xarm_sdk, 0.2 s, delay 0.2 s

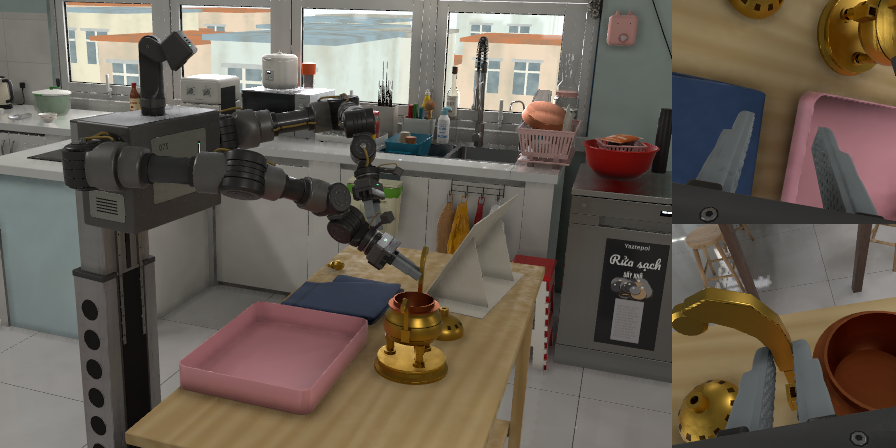R 763 101 211, 85 16 -49, 20 -98 2, 15. L 577 254 264, 36 -30 -88, 8 -93 35, 44. Base. Camera 1401 -1527 842, -45 85 -28, 88 47 2
right.set_servo_cartesian([762.6, 101.0, 211.0, 177.2, -60.3, 13.7])
right.set_gripper_position(115)
left.set_servo_cartesian([577.5, 254.4, 263.9, 158.1, -17.8, 12.1])
left.set_gripper_position(344)
base.move(0.0, 0.0, 0.0)

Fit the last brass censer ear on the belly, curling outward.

right.set_servo_cartesian([761.4, 102.4, 194.0, 176.5, -60.5, 14.4])
right.set_gripper_position(0)
left.set_servo_cartesian([577.1, 254.7, 264.2, 158.1, -17.9, 12.1])
